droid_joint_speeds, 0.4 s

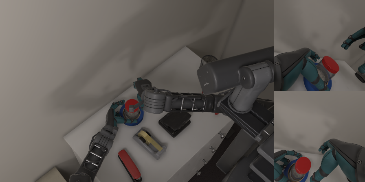R joints 35 16 -52 106 -8 -105 74, 546 -83 160, 15 -5 -99, 86 -48 15, 86, tips 14 -4 125, 24 97 125, 6 97 125, -10 40 66. L joints 66 28 -112 73 58 17 90, 568 -33 52, -16 -89 -42, -99 17 1, 96, tips 15 9 124, 24 -103 125, 6 -102 126, -10 -40 66. Torso joints 625. Camera 79 364 1240, 39 -36 -85, -67 -74 1

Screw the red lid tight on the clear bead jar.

[-0.12, 0.42, -0.06, 0.49, -0.07, 0.28, -0.16, 0.10, 0.000, 0.000, 0.000, 0.000, 0.000, 0.000, 0.000, 0.000, 0.000, 0.000, 0.000, 0.000, 0.22, 0.22, -0.15, 0.19, -0.10, -0.01, 0.14, 0.00, 0.000, 0.000, 0.000, 0.000, 0.000, 0.000, 0.000, 0.000, 0.000, 0.000, 0.000, 0.000, 0.000]
